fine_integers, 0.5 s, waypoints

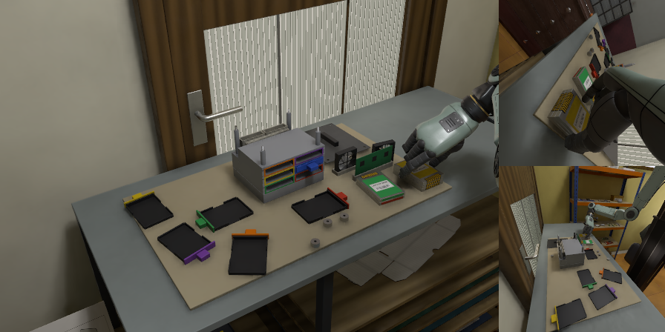R 506 -128 40, 44 10 -89, -19 98 2, 50, tips 19 9 149, 20 103 150, 7 52 89, -14 49 80. Base. Camera -286 491 654, 82 -22 -53, -29 -96 -6
50589,-12813,4020,-2466,26593,877,4957,1947,898,14857,1956,10314,14994,740,5216,8930,-1361,4872,7951,0,0,0

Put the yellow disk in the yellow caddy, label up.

50586,-12798,4053,-2467,26594,869,3782,1950,1916,14862,1952,9382,14998,738,5217,8942,-1360,4878,7883,14,0,0
